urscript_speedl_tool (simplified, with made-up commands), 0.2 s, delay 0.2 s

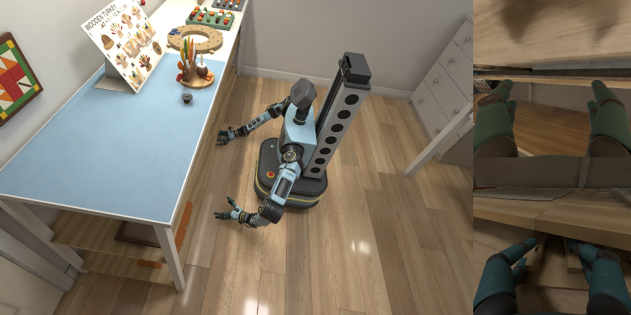R -28 1432 1423, -94 24 -25, -25 0 97, 43, tips 19 -30 131, 19 30 131, -19 49 131, -19 -45 132. L 31 1377 782, -80 31 52, -54 0 -84, 112, tips 19 66 131, 19 -66 131, -19 -66 131, -19 66 131. Base. Camera 1468, 6 75 65, 100 -8 0

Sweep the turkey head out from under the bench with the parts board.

right: speedl(in_tool([0.001, -0.018, 0.004, 0.05, -0.01, 0.00]), a=5)
right: rq_move(155)
right: set_thumb([0.000, 0.000, 0.000])
right: set_index([0.000, 0.000, 0.000])
right: set_middle([0.000, 0.000, 0.000])
right: set_ring([0.000, 0.000, 0.000])
left: speedl(in_tool([0.000, 0.000, 0.000, 0.00, 0.00, 0.00]), a=5)
left: rq_move(0)
left: set_thumb([0.000, 0.000, 0.000])
left: set_index([0.000, 0.000, 0.000])
left: set_middle([0.000, 0.000, 0.000])
left: set_ring([0.000, 0.000, 0.000])
set_base([0.000, 0.000, 0.00])
